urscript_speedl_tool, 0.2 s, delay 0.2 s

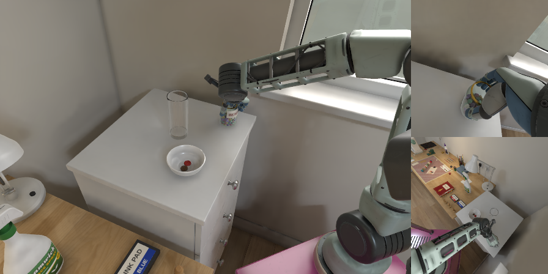R 96 528 754, -24 95 19, 62 0 79, 52, tips 13 7 105, 18 70 106, 3 73 105, -10 69 102, -23 67 92. Camera 1465, 2 66 75, 100 -4 0

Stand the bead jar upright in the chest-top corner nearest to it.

speedl(in_tool([0.000, 0.000, 0.000, 0.00, 0.00, 0.00]), a=5)
rq_move(68)
set_thumb([0.002, -0.015, 0.000])
set_index([0.000, 0.016, 0.000])
set_middle([0.000, 0.015, 0.000])
set_ring([-0.001, 0.014, 0.000])
set_little([0.000, 0.014, 0.000])
